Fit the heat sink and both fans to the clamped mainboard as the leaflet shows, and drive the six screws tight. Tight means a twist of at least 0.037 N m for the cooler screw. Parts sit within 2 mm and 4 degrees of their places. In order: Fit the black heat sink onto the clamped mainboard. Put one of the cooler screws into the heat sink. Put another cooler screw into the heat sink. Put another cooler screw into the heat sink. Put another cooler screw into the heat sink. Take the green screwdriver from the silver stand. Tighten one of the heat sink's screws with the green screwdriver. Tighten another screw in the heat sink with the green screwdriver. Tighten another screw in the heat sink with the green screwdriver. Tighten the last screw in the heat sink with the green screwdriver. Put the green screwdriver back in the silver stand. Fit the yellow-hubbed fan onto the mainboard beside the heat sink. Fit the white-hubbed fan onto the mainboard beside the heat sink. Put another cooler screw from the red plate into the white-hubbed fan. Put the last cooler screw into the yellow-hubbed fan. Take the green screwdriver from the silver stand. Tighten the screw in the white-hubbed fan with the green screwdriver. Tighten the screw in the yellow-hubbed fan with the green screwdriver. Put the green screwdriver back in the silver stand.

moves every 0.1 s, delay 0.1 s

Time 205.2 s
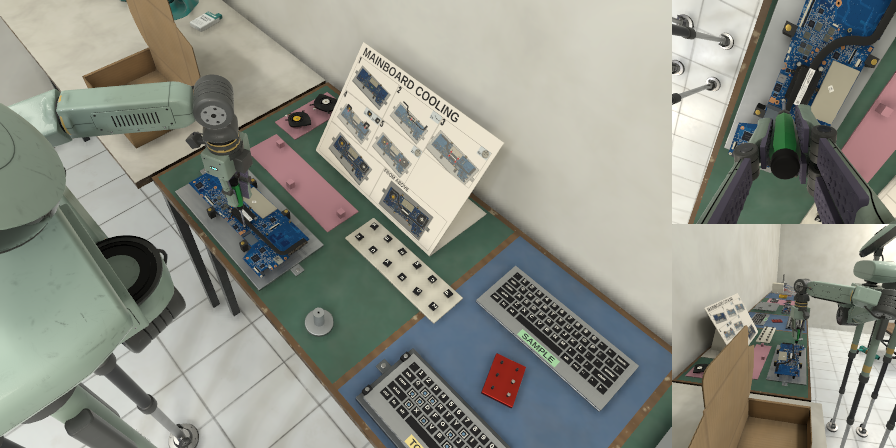C554 R450706418500600500543500590020e363649398

R499504500500504500500
R500504500500524500500
R500501500500546500500
R500501500500559500500
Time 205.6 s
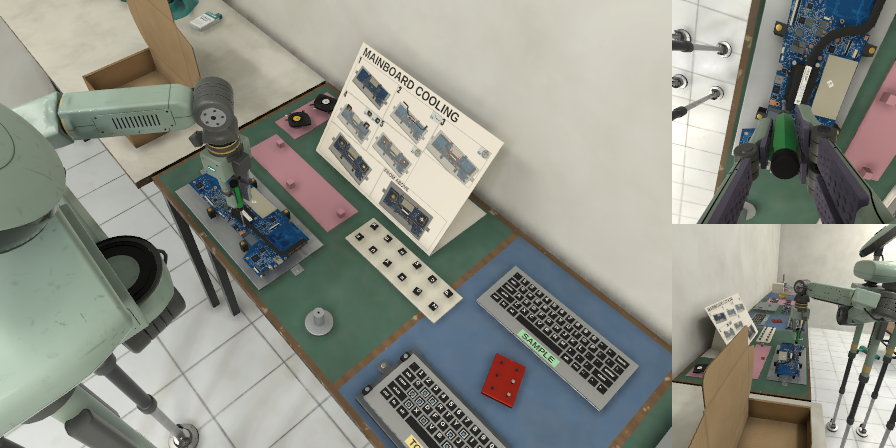C554 R450707418500600500569500572020e362654400

R500501500500562500500
R501501500500562500500e501519509
R501501500499563500500e501510505
R501501500499563500500e500503502
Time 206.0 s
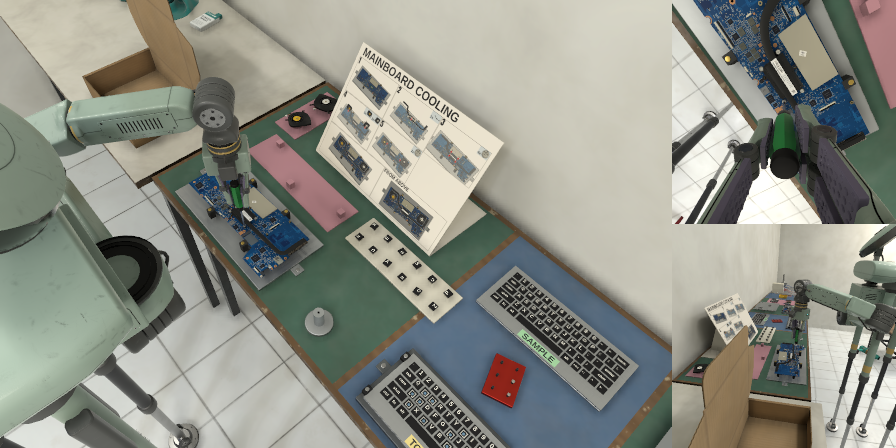C554 R451707418500600500600500493020e363662405

R500501500499562500500e500501501
R500501499500562500500e500505502
R500501499500561500500e499500499
R500501499500562500500e499497498
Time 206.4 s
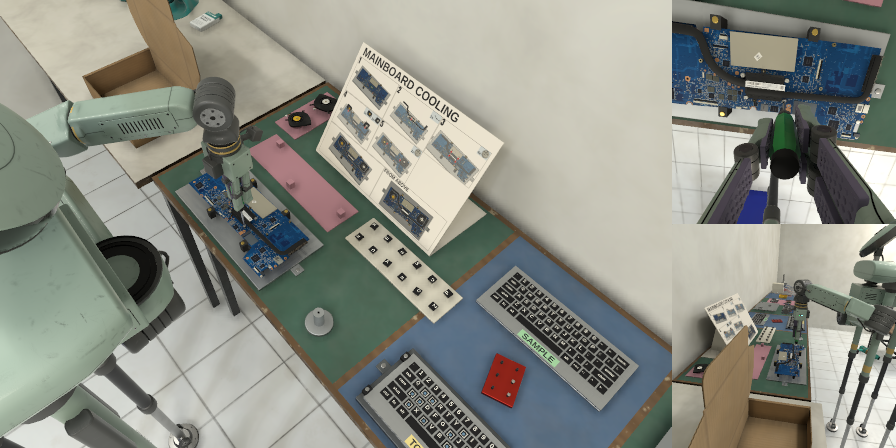C554 R451707418500600500558500419020e363663405

R500501500499558500500e499498499
R500501500499545500500
R500501500499531500500e501504502
R500501499500523500500e500494497
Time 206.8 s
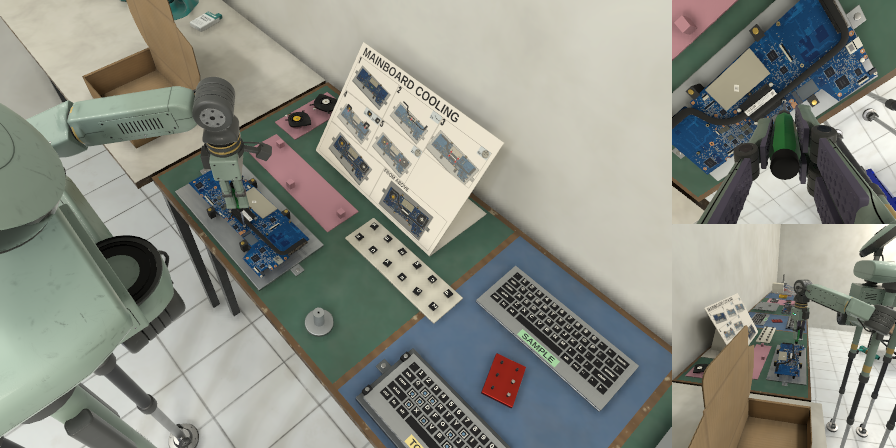C554 R451707418500600500497500400020e363663405

R500501499500521500500e499492496
R500501499500521500500
R500501500499523500500
R500501500499536500500e500502501
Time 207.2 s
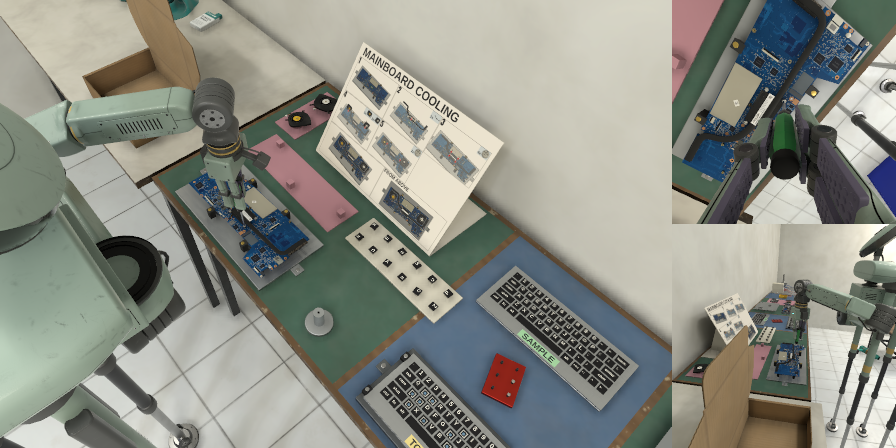C554 R451707418500600500466500406020e363663405

R500501500500551500500e499495497
R500501499500561500500e499499499
R500501500500562500500e501499500
R500501500500563500500e500502501
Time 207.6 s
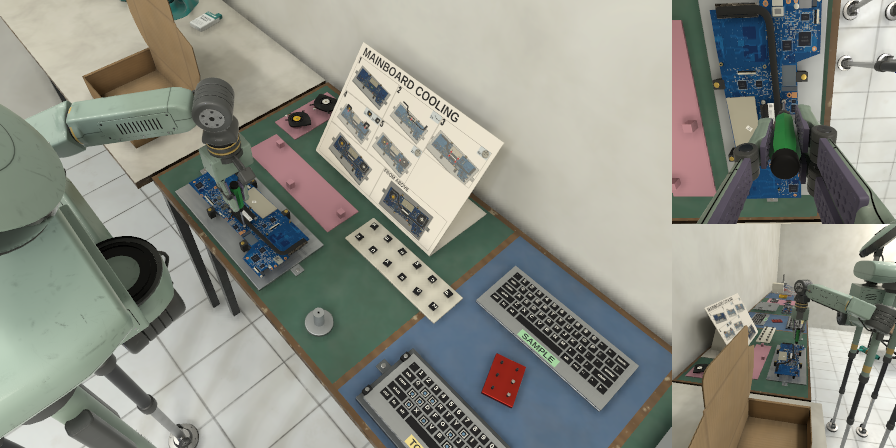C554 R451707418500600500410500457020e363662404

R499501500500561500500e500501500
R499501500500563500500e500503501
R500500500500557500500e500500500
R500498500500536500500
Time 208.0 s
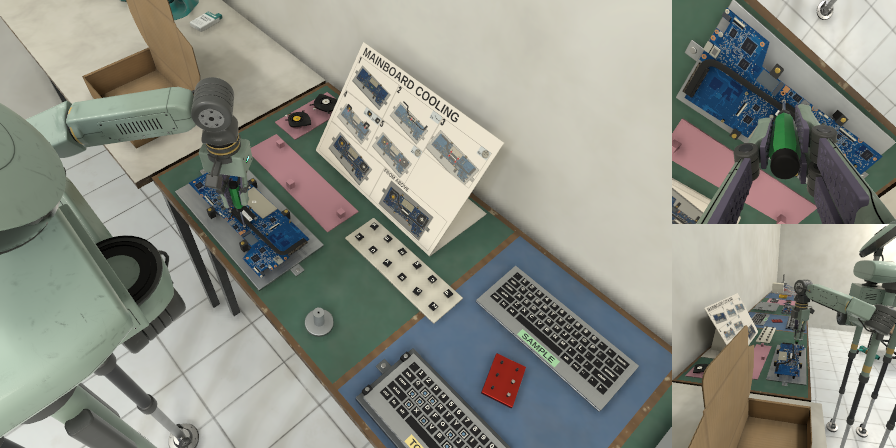C554 R450707418500600500408500538020e362663404

R500496500500507500500
R500496500500475500500
R500498500500452500500
R501500500500440500500e499476488
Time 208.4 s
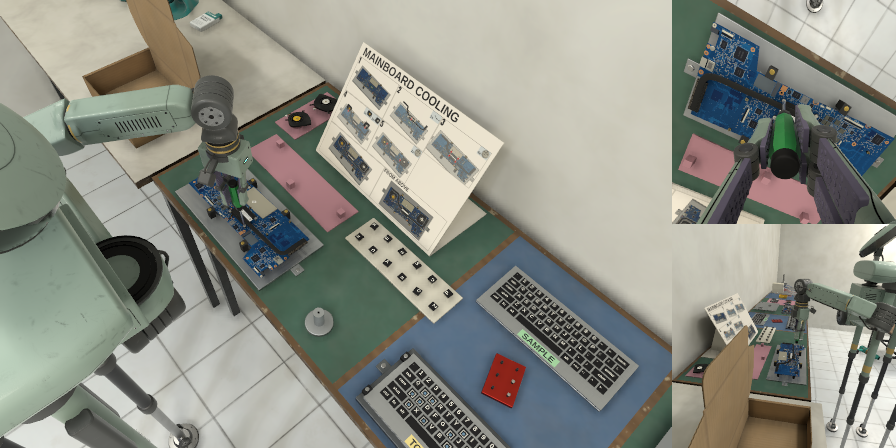C554 R450706418500600500401500517020e362658402

R501500500500439500500e500480490
R501500500500438500500e500488494
R500499500500439500500e500495498
R500500500500438500500e500498499
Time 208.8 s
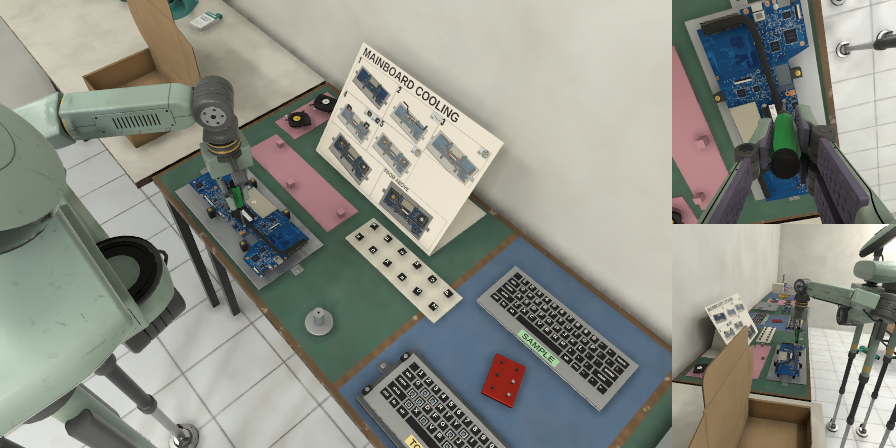C554 R451706418500600500423500436020e362652400

R500500501500440500500e500500500
R500500501500438500500e500504502
R501500501500439500500e500501501
R501500500500438500500e500500500
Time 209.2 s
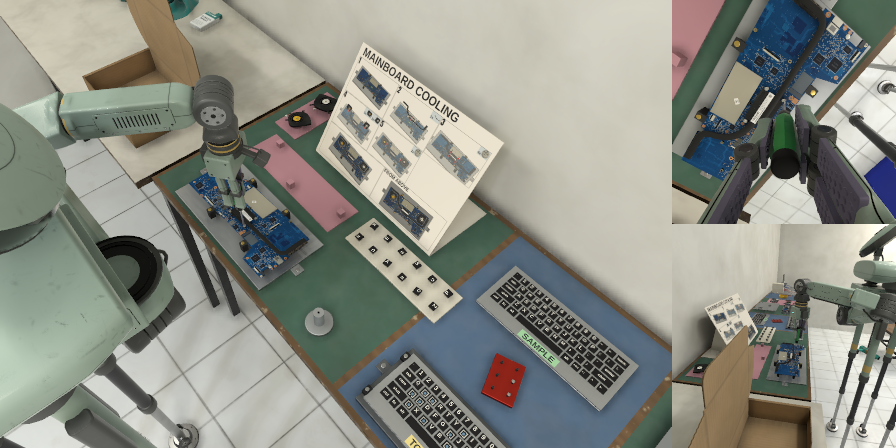C554 R451706418500600500499500400020e362652400

R500500500500439500500e500499499
R499500501500440500500e500499499
R499500501500439500500e500499499
R500500500500439500500e500503502
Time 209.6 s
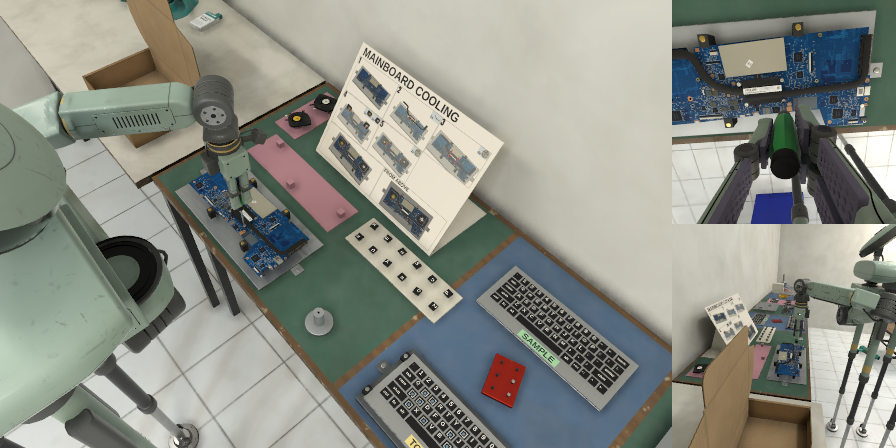C554 R451706418500600500574500433020e362652400

R500500500500438500500e500498499
R500500500500439500500e500498499
R499500500500439501500e500500500
R499499500500438500500e500501500
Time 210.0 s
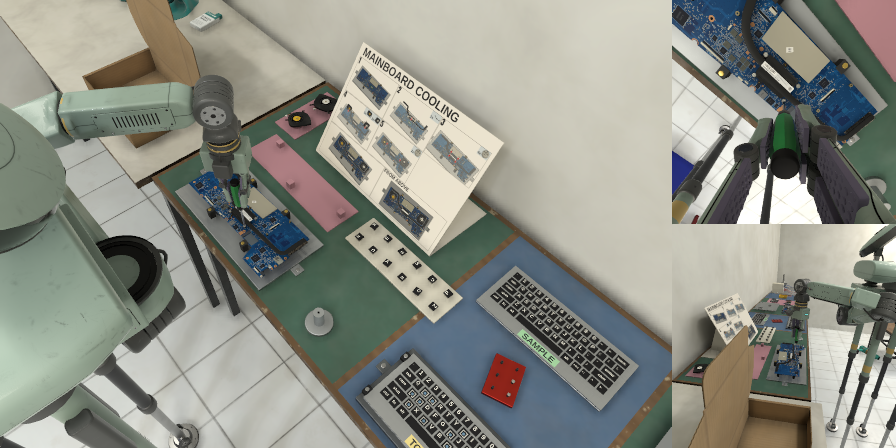C554 R451706418500600500599500514020e362652400

R499500500500439500500e500499499
R500500500500438500500e500498499
R500500500500442500500
R500500500500461500500e501488493
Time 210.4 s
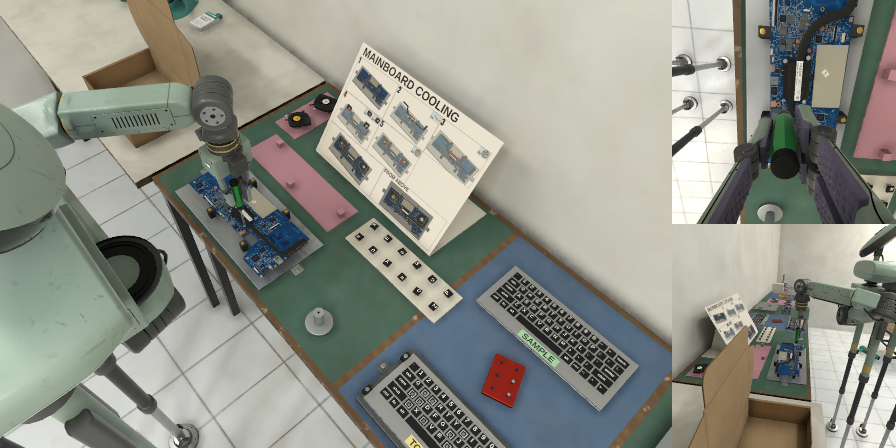C554 R450707418500600500556500583020e362650398

hold
hold
hold
R500502500500500500500
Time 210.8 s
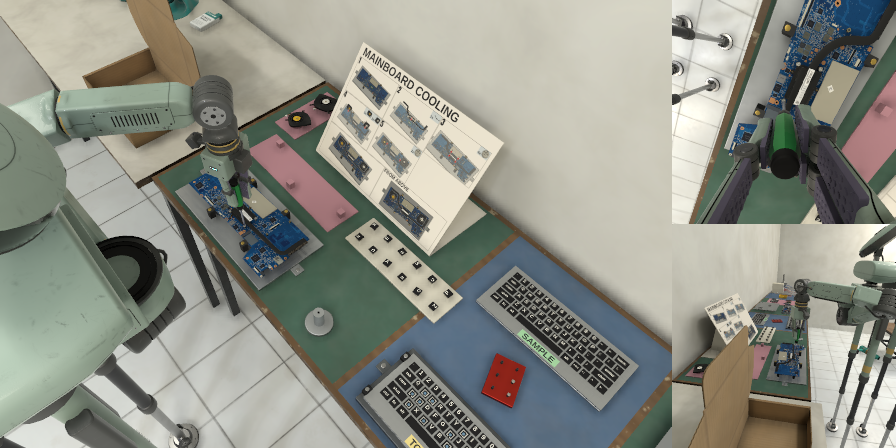C554 R450707418500600500544500590020e362649397

R500504500500503500500
R500504500500523500500
R500501500500544500500
R500501500500557500500
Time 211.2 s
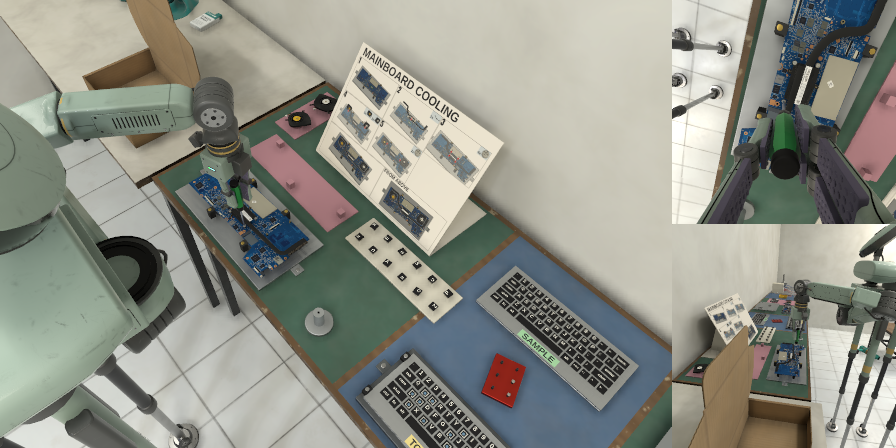C554 R450707418500600500569500573020e362653400

R500501500500559500500
R501501500500559500500e503522512
R501501500499558500500e501513507
R501501500499559500500e500501501
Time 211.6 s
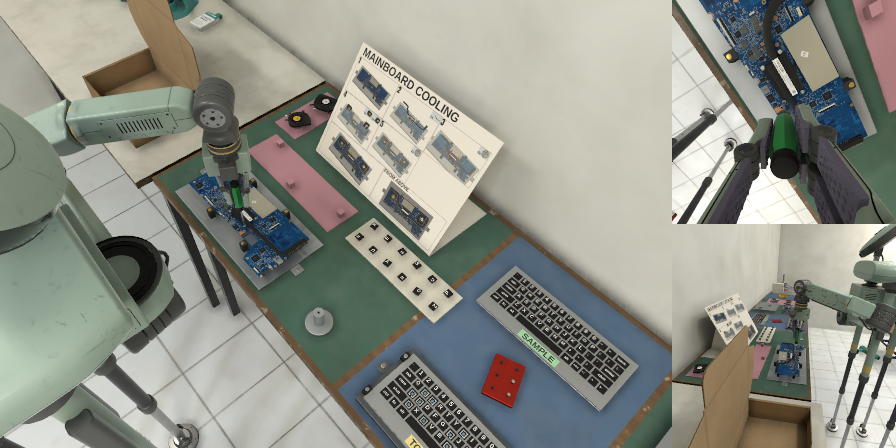C554 R451707418499600500600501499020e363662405

R500501500499559499500e501506502
R500501500500559499500e500503500
R501501500500559500500e501503502
R501501499500560500500e500499500
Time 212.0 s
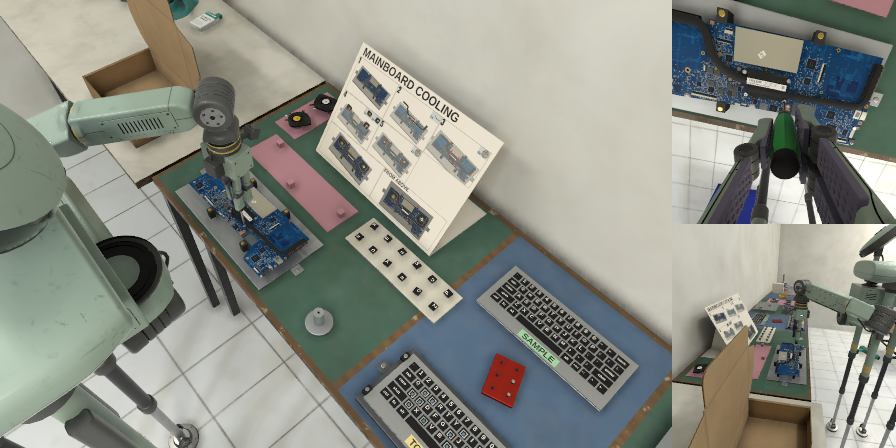C554 R451707418500600500567500425020e363662405

R500501499500557500500e500498499
R500501500500543500500e498495497
R500501500500529500500
R500501500500521500500
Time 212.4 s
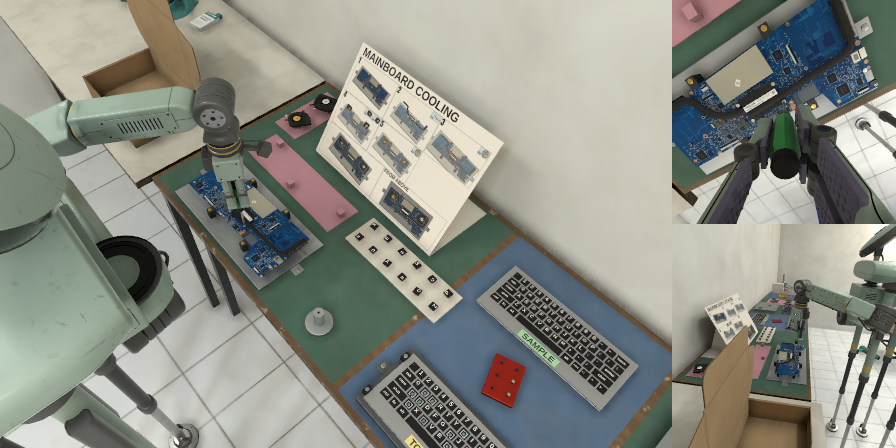C554 R451708418500600500510500400020e363661405

R500501500500520500500e501507503
R500501500500520500500e499499499
R500501500500522500500e499493496
R500501500500535500500e500498499
